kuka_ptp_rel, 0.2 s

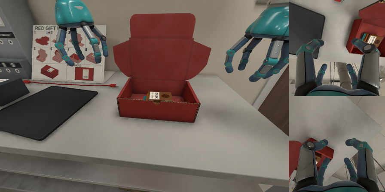R joints 74 59 -64 104 -91 88 74, 464 -225 961, 3 6 -100, -97 23 -2, 62, tips 0 -38 123, 37 0 123, 0 38 123, -37 0 123. L joints 74 53 -59 97 -90 93 24, 484 203 981, 1 -10 -100, 82 -57 6, 91, tips 0 55 123, 50 0 123, 0 -49 123, -49 0 123. Torso joints 439. Base. Head 6 32. Camera 166 9 1054, 85 8 -52, 10 -100 0

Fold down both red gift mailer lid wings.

R: PTP_REL {A1 0.03, A2 0.15, A3 0.81, A4 -1.72, A5 0.99, A6 -0.37, A7 -11.09}
L: PTP_REL {A1 -0.20, A2 0.74, A3 0.81, A4 -2.61, A5 1.03, A6 -0.22, A7 -5.85}
L: GRIP(74.2)
L: SET_thumb({thumb_x 0.0, thumb_y -5.4, thumb_z 0.2})
L: SET_index({index_x -6.3, index_y 0.0, index_z 0.2})
L: SET_middle({middle_x 0.0, middle_y 5.8, middle_z 0.2})
L: SET_ring({ring_x 5.8, ring_y 0.0, ring_z 0.2})
